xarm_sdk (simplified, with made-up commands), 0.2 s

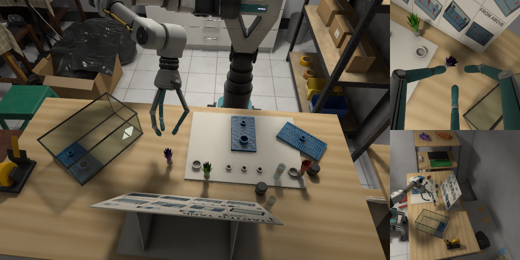R 614 -262 147, 53 -3 -85, 1 -100 4, 43, tips 0 -28 199, 24 14 200, -24 14 200. Base. Camera 1099 -83 795, -61 -10 -79, -14 99 -2
arm.set_servo_cartesian([613.6, -262.5, 146.5, 177.2, -32.0, 2.1])
arm.set_gripper_position(208)
arm.move_thumb(0.0, -27.6, 199.2)
arm.move_index(24.1, 14.0, 199.6)
arm.move_middle(-24.2, 14.0, 199.6)
base.move(0.0, 0.0, 0.0)

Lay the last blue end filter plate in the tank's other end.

arm.set_servo_cartesian([587.6, -178.3, 139.3, 186.8, -27.3, -11.2])
arm.set_gripper_position(207)
arm.move_index(23.7, 14.2, 199.6)
arm.move_middle(-24.6, 13.7, 199.6)
base.move(0.1, 0.1, 0.0)
